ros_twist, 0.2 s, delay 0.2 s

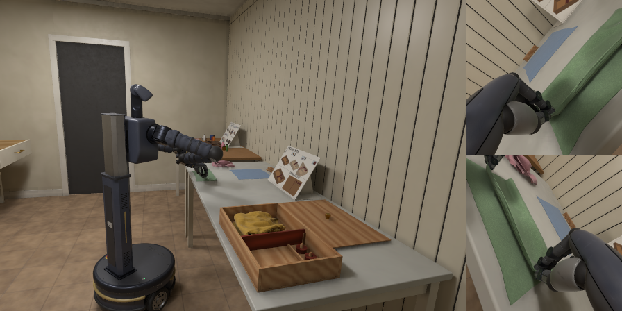R 429 -228 33, 31 -24 -92, 95 1 32, 0, tips 16 42 125, 22 51 126, 6 53 126, -13 47 122, -28 49 109. L 580 -38 33, 31 -24 -92, -50 78 -37, 0, tips 14 -50 122, 23 -53 127, 2 -47 124, -12 -47 122, -28 -49 109. Base. Camera -1024 -1519 605, 80 57 -21, 58 -81 4

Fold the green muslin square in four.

right_twist: {linear: {x: -0.005, y: 0.005, z: -0.007}, angular: {x: -0.03, y: -0.01, z: 0.01}}
right_gripper: {position: 0.000}
right_thumb: {thumb_x: 0.000, thumb_y: 0.000, thumb_z: 0.000}
right_index: {index_x: 0.000, index_y: 0.000, index_z: 0.000}
right_middle: {middle_x: 0.000, middle_y: 0.000, middle_z: 0.000}
right_ring: {ring_x: 0.000, ring_y: 0.000, ring_z: 0.000}
right_little: {little_x: 0.000, little_y: 0.000, little_z: 0.000}
left_twist: {linear: {x: -0.008, y: 0.009, z: -0.008}, angular: {x: -0.01, y: -0.02, z: 0.00}}
left_gripper: {position: 0.000}
left_thumb: {thumb_x: 0.000, thumb_y: 0.000, thumb_z: 0.000}
left_index: {index_x: 0.000, index_y: 0.000, index_z: 0.000}
left_middle: {middle_x: 0.000, middle_y: 0.000, middle_z: 0.000}
left_ring: {ring_x: 0.000, ring_y: 0.000, ring_z: 0.000}
left_little: {little_x: 0.000, little_y: 0.000, little_z: 0.000}
cmd_vel: {linear: {x: 0.000, y: 0.000}, angular: {z: 0.00}}
